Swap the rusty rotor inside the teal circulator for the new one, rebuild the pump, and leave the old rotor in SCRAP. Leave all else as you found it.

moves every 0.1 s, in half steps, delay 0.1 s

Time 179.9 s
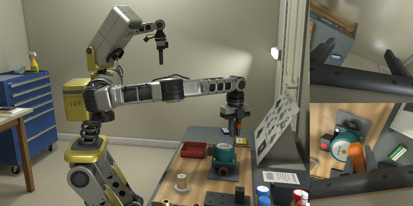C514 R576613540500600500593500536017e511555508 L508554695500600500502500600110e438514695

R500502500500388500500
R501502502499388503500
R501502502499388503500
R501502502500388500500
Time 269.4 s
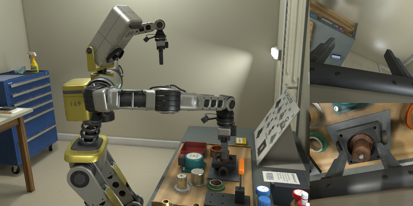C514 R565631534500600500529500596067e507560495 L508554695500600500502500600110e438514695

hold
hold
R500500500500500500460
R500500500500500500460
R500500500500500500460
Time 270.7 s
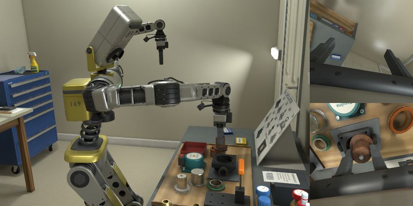C514 R562618540500600500529500596037e506554495 L508554695500600500502500600110e438514695

R454496587
R454496587
R456496586
R455496585
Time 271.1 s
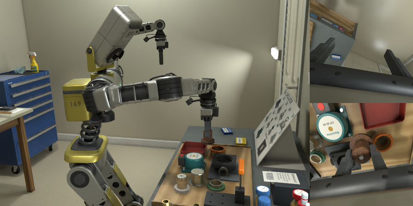C514 R551617560500600499529501596037e509552502 L509554695500600500502500600110e438514695

R453496586
R458510578
R468534562
R481550538e509516531
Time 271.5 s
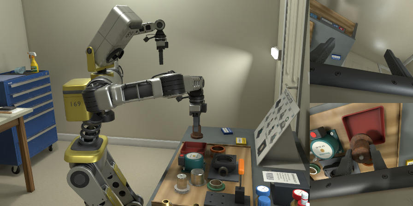C514 R542618578500600499529501596037e512551512 L508554695500600500502500600110e438514695

R492546515
R499532503
R499514498
hold
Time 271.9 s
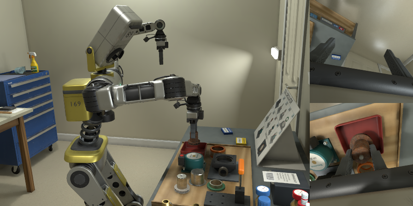C514 R540627581500600500529500596037e513555516 L508554695500600500502500600110e438514695

hold
R500498500
R500510500
R500532500
R500548500
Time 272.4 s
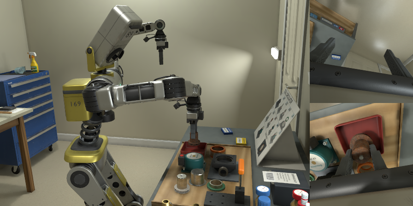C514 R540628581500600500529500596037e513555516 L508554695500600500502500600110e438514695

R500548500
R500536500
R500520500
R500508500
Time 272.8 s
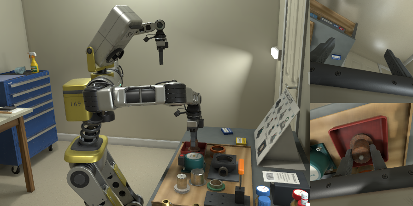C514 R540638581500600500529500596037e514561518 L509554695500600500502500600110e438514695

hold
R500500500
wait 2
R500502500500500500523
hold
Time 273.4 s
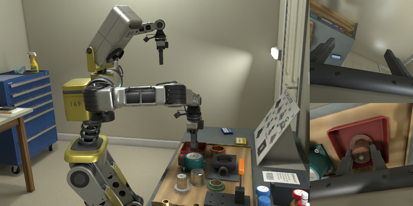C514 R540639581500600500529500596037e514561518 L508554695500600500502500600110e438514695

hold
hold
R500484500
R500458500
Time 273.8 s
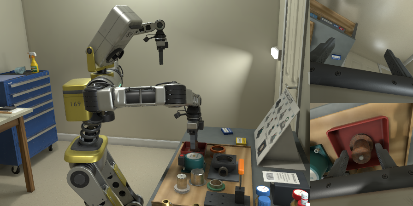C514 R540639581500600500529500596060e514562518 L508554695500600500502500600110e438514695

R497440488
R490438467
R484450441
R476474418
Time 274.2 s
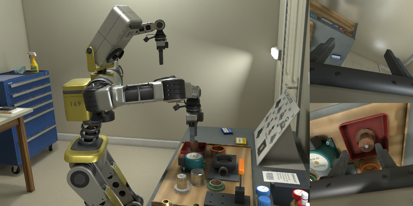C514 R539628578500600500529500596060e513556513 L508554695500600500502500600110e438514695

R472492407
R473498404e460492410
R473498404e454490416
R471498405e449494418
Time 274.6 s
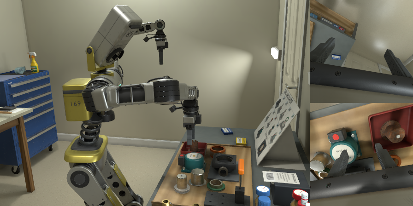C514 R533625557500600500529500596060e506552495 L508554695500600500502500600110e438514695

R471498405e443502421
R473496404e435498423
R473498404
R473496404
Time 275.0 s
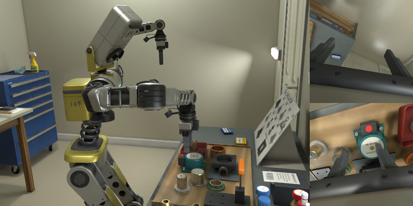C514 R527624536500600500529500596060e493552478 L508554695500600500502500600110e438514695

R471498405
R471498405
R473498404
R473502404
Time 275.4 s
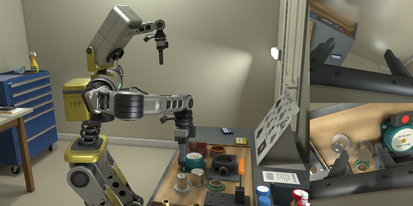C514 R522624518500600500529500596060e476555464 L508554695500600500502500600110e438514695

R477516422
R485534452
R494536478
R499520494
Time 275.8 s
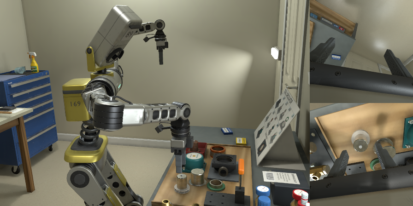C514 R517628502500600500529500596060e462559457 L508554695500600500502500600110e438514695

hold
R500500500
hold
R502512499
R503536501
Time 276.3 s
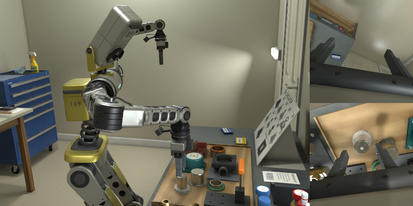C514 R517630501500600500529500596060e462560457 L508554695500600500502500600110e438514695

R504550500e516502505
R502548499
R502530499
R500514500
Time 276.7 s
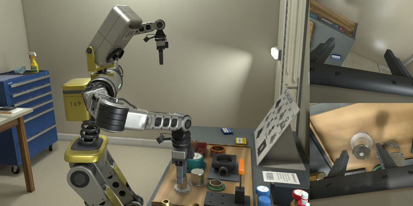C514 R518638501500600500529500596060e465560458 L508554695500600500502500600110e438513695

hold
hold
hold
R500500500500500500460
R500500500500500500460
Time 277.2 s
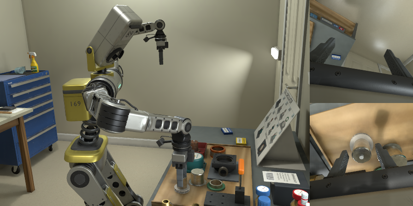C514 R518640501500600500529500596060e465561458 L508554695500600500502500600110e438514695

R500500500500500500460
R500500500500500500490
R500486500502500499490
R500458500502500499490
R500432500500500500500
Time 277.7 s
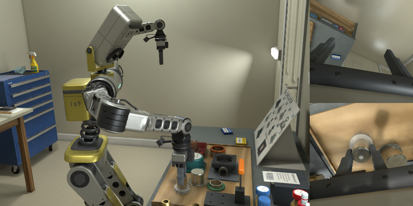C514 R518640501500600500529500596037e465561458 L508554695500600500502500600110e438514695

R501416502
R513418509
R535428525
R559452542e565466528
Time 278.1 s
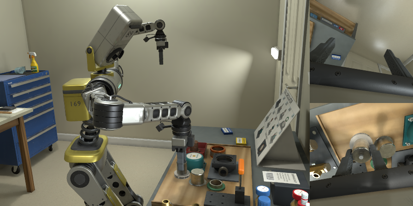C514 R519623502500600500529500596037e463558457 L508554695500600500502500600110e438514695

R578478555e586466543
R588496561e594476554
R591502562e593486563
R592504564e587494569
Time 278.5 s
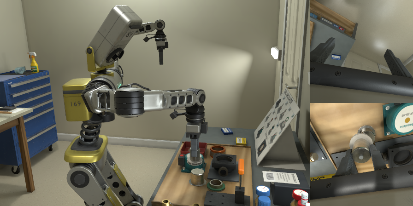C514 R534617512499600500529500596037e480552466 L508554695500600500502500600110e438514695

R591504562e581500574
R591504562e575504579
R591502562e569506586
R575516552e556514577
